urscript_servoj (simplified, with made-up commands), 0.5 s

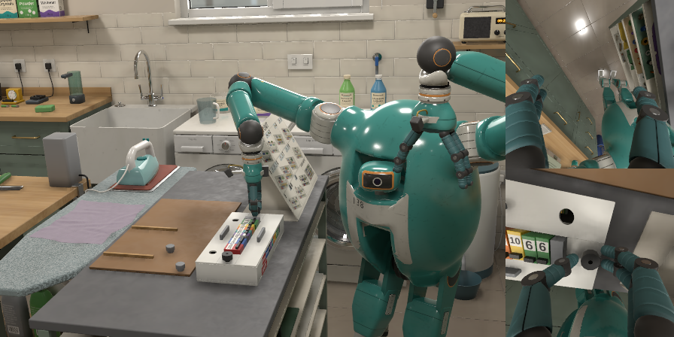R joints 88 106 -84 142 97 -74 -168, 273 -327 969, 0 1 -100, -74 -67 0, 32, tips 0 -25 145, 12 24 146, -12 24 146. L joints 118 81 -73 92 -63 113 -46, 409 305 1241, 0 0 -100, 0 -100 0, 126, tips 0 75 145, 12 -74 147, -12 -74 147. Torso joints 482. Base. Camera 1508 882 1647, -68 -67 -30, -69 72 -5
right: servoj([1.5328, 1.8433, -1.4576, 2.4714, 1.6974, -1.2868, -2.9370])
right: rq_move(190)
right: set_thumb([0.000, -0.025, 0.145])
right: set_index([0.012, 0.024, 0.146])
right: set_middle([-0.012, 0.024, 0.146])
left: servoj([2.0607, 1.4067, -1.2682, 1.6076, -1.0986, 1.9769, -0.8076])
left: rq_move(0)
left: set_thumb([0.000, 0.075, 0.145])
left: set_index([0.012, -0.074, 0.147])
left: set_middle([-0.012, -0.074, 0.147])
set_torso([0.482])
set_base([0.000, 0.000, 0.0000])

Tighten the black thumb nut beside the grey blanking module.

right: servoj([1.5316, 1.8437, -1.4535, 2.4754, 1.6957, -1.2894, -2.9012])
right: rq_move(215)
right: set_thumb([0.000, -0.019, 0.145])
right: set_index([0.012, 0.019, 0.146])
right: set_middle([-0.012, 0.019, 0.146])
